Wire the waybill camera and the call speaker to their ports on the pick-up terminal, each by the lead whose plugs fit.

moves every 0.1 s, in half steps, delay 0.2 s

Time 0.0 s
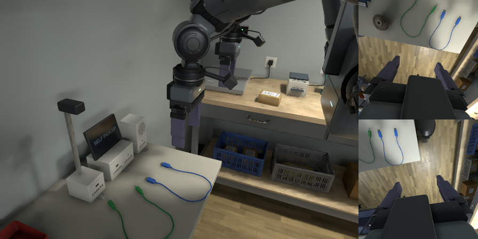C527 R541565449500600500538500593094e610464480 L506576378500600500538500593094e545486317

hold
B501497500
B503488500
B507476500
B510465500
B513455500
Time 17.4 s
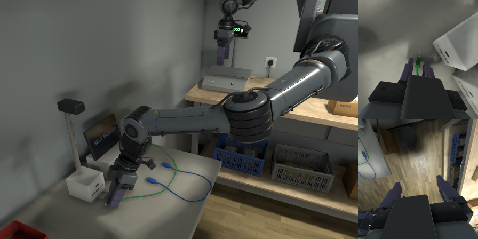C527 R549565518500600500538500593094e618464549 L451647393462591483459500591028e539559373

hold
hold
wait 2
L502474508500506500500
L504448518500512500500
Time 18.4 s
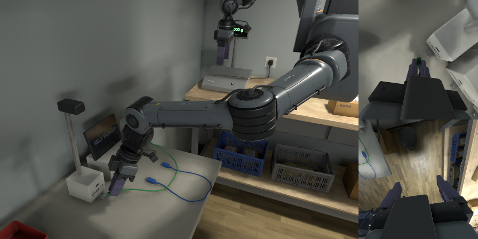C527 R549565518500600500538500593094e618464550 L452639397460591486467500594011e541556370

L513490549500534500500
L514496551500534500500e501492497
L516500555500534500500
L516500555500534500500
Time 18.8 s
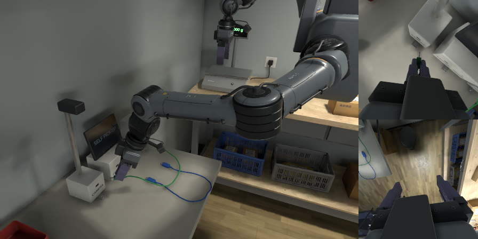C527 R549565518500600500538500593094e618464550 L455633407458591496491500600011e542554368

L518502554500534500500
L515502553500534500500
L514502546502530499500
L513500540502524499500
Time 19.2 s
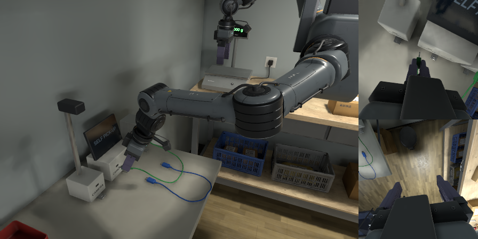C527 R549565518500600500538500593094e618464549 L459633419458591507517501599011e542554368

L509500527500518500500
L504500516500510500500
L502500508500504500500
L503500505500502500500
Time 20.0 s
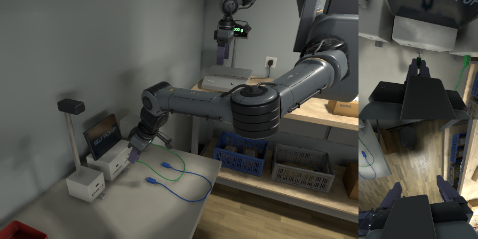C527 R549565518500600500538500593094e618464549 L462633429461591516538500592011e541554369

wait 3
L504508518
L510514538
L512516541
L508514534
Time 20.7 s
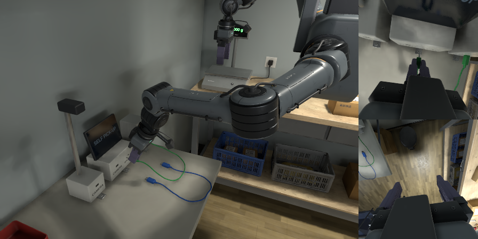C527 R549566518500600500538500593094e618464549 L462635432461591516538500592011e541555369

L504510522
L502506517499498498500e490498512
L499504512
L496500506500500500500
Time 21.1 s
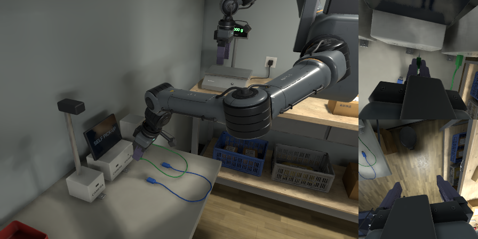C527 R549565518500600500538500593094e618464549 L464637439461591516538500593011e539557373

L495502503
L492502502
L491500504
L489498505
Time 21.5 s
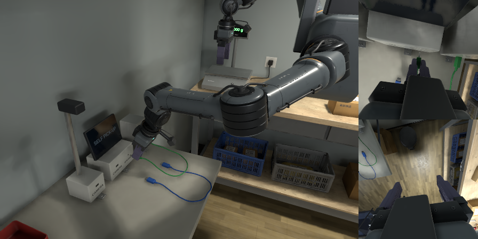C527 R549565518500600500538500593094e618464549 L463638440461591515537500593011e537557375

L489498505
L490498503
hold
L495496503
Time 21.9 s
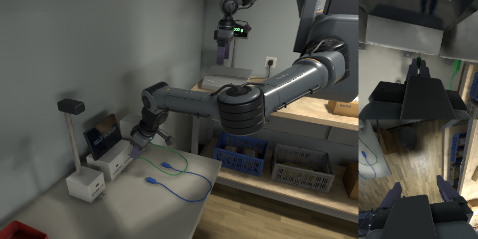C527 R549566518500600500538500593094e618464549 L461638441462591515537500593011e536557377

hold
hold
L486496507
L478496509502500504500
L472494512503500505500
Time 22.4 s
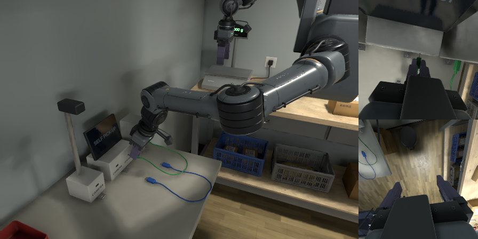C527 R549566518500600500538500593094e618464549 L461638441462591515538500593011e536557377

L470492513
hold
L474492511
hold
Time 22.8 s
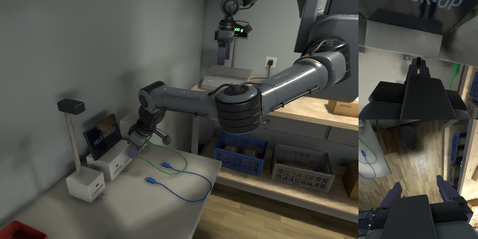C527 R550566518500600500538500593094e618464549 L459638442462591515538500593011e535557379

hold
L491496504
L502500499502500504500
L504500498
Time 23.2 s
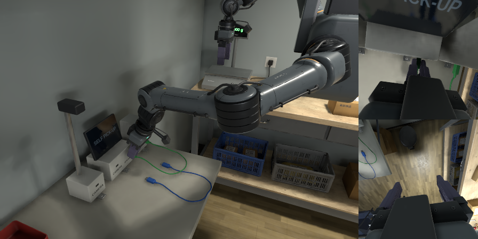C527 R550566518500600500538500593094e618464549 L458638442462591515538500593011e534558380

L503500501500500500500
L503500501
hold
L503500501502500499517
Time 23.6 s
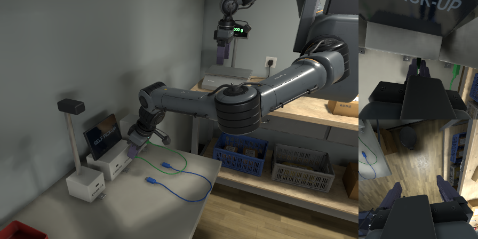C527 R549565518500600500538500593094e618464550 L458638442461591515538500593011e535558378

hold
hold
L504500498
hold
hold
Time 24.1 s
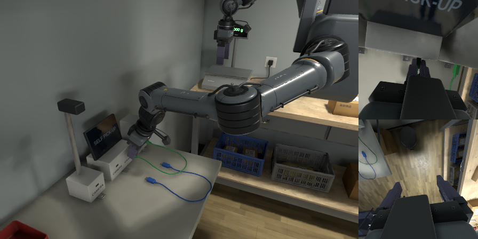C527 R549565518500600500538500593094e618464549 L458638442461591516537500593011e535558378

L502496499500500500503
L506476495
L515456486500502500500
L535462462498508501500
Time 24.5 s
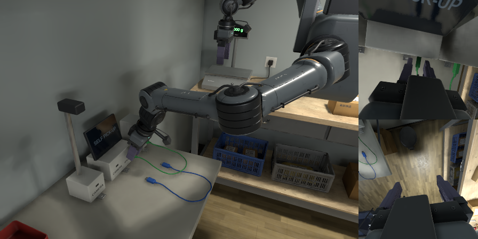C527 R549565518500600500538500593094e618464549 L459638442461591516537500593031e535558378

L555482441498514501500
L568498430500516500500
L564504432500514500500
L555510441500510500500
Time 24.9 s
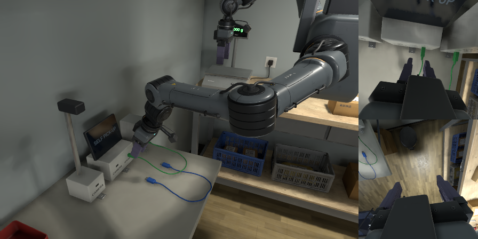C527 R549565518500600500538500593094e618464550 L467631434462591517543501590031e542554368

L546514453
L530514467
L517510480
L507504492
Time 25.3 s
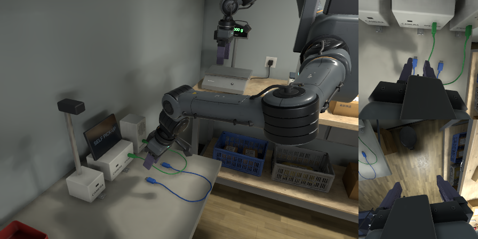C527 R549565518500600500538500593094e618464550 L479632421463591520549501587031e555549355

L503502496
hold
hold
L500500500
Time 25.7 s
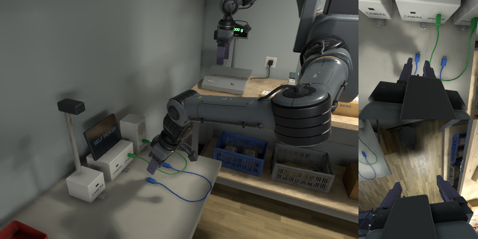C527 R549565518500600500538500593094e618464549 L482634418463591520549501587031e558548353

hold
L500504500
L493524504
L486544507
L488550508
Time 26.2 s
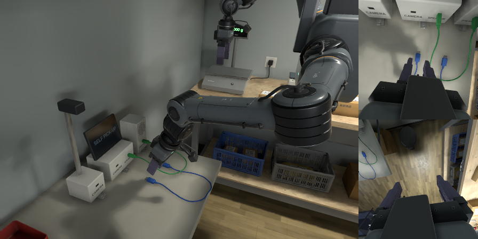C527 R549565518500600500538500593094e618464549 L481635418463591520549501587031e558549353

L494546505e486508512
L496534502e492504506
L497520499500500500469
L502514499
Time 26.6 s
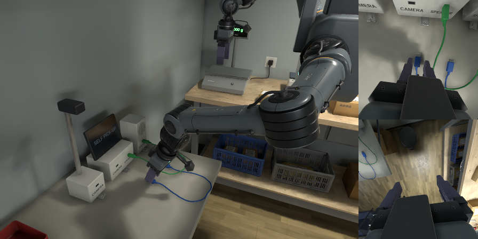C527 R549565518500600500538500593094e618464549 L479645419463591520549500587031e554552357

L500508500
hold
L500500500
hold
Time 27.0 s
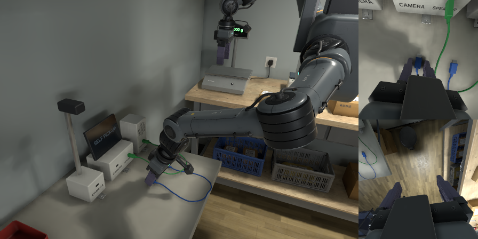C527 R549566518500600500538500593094e618464549 L479648419463591520549500587024e553553357

hold
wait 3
L495472498
L485444496500498500500
L460434491500492500500
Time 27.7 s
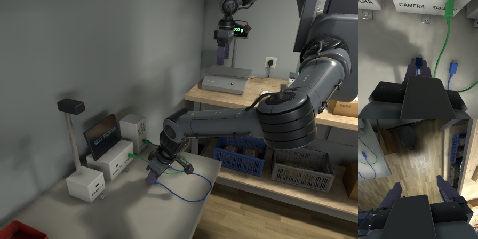C527 R549565518500600500538500593094e618464549 L479648419463591520549500587016e553553357

L437440487500488500500
L428462485499488498500
L430486486499488498500
L448498490500490500500
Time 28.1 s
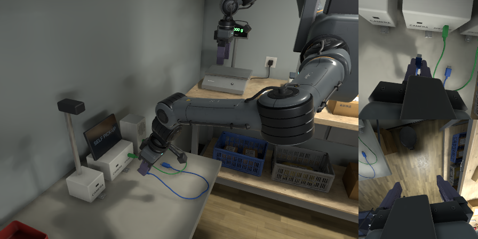C527 R549566518500600500538500593094e618464549 L471635417462591519545500589016e552551358

L468500494
L484500495500498500500
L492500497500498500500
hold
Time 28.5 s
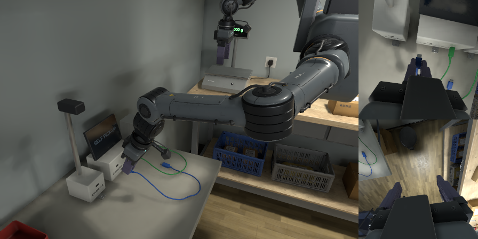C527 R549565518500600500538500593094e618464549 L459633415462591516539500592016e546552364

hold
hold
L500500500
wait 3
L488504481
L475510463
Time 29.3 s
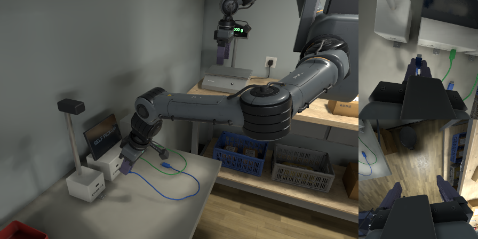C527 R549565518500600500538500593094e618464549 L458633414462591516538500592016e545553364

L469512451
L467514447
L469512451
L473510460e487498511
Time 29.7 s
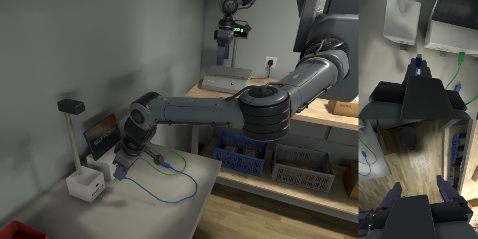C527 R549565518500600500538500593094e618464549 L454635408462591516538500592016e545553365

L479506475
L483502488
L487502496
L490502498500498500500
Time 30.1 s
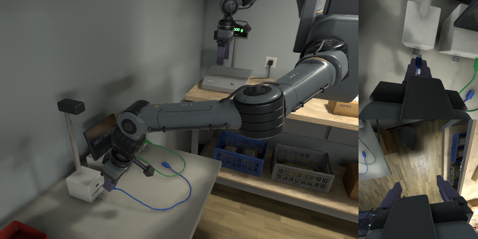C527 R549566518500600500538500593094e618464549 L448637399462591516538500592016e543553367

L491502500
L490500503
L489500505
L490500503
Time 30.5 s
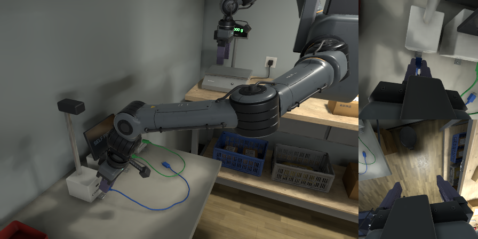C527 R549565518500600500538500593094e618464549 L445638398462591516537500593016e541554369

L491500504
L489498505
L491498504
hold
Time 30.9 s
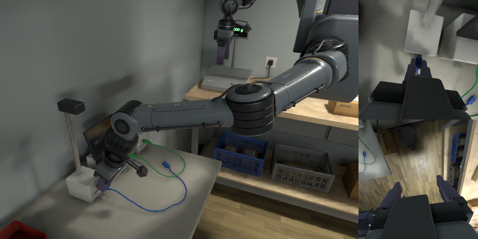C527 R549566518500600500538500593094e618464549 L443638399462591515537500593016e539554372

hold
L489498505
L483496506502500504500
L478494509
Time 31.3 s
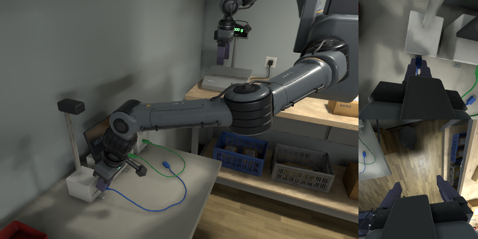C527 R549566518500600500538500593094e618464549 L443638399462591515537500593016e539554372

L474494511
L476494510501500506500
hold
L478494509
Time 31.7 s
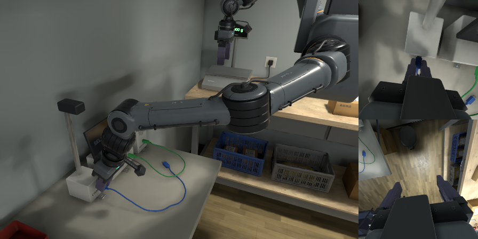C527 R550566518500600500538500593094e618464549 L442637399463592515538500593016e537554374

hold
hold
L478492509
L476492510
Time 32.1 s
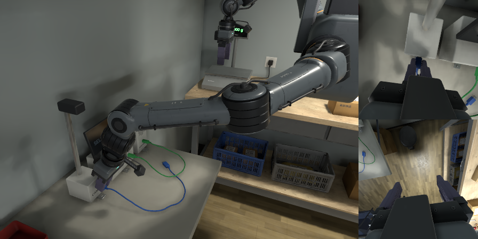C527 R550566518500600500538500593094e618464549 L442638400463592515538500593016e537555374

L474492511
hold
hold
hold
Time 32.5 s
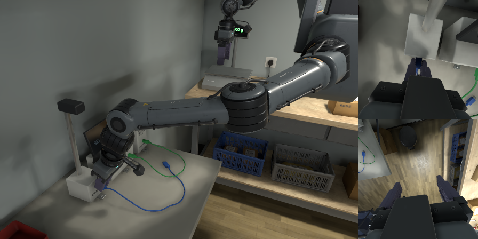C527 R550566518500600500538500593094e618464549 L441637400463592515538500593016e537555375

L491496504
L501500502502500504500
L503500501
L503500501500500500500
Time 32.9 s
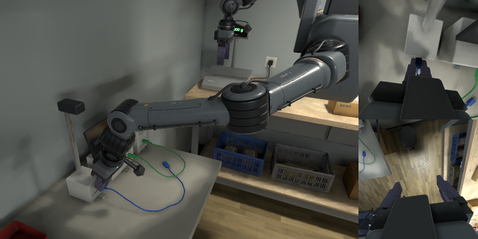C527 R549566518500600500538500593094e618464549 L441638400462591515538500593016e537555374

hold
hold
L503500501500500500517
hold
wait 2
